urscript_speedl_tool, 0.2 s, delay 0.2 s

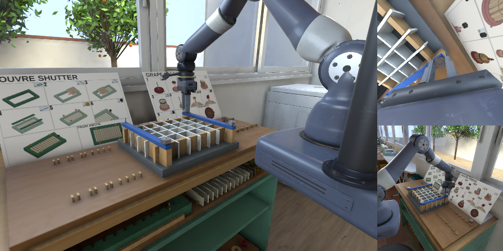R -8 195 893, 1 100 0, -33 0 94, 27. Base. Camera 317, 0 29 96, 100 -2 0

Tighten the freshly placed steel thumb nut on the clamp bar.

speedl(in_tool([0.005, -0.002, 0.000, 0.03, 0.00, 2.07]), a=5)
rq_move(254)
set_base([0.000, 0.000, 0.00])
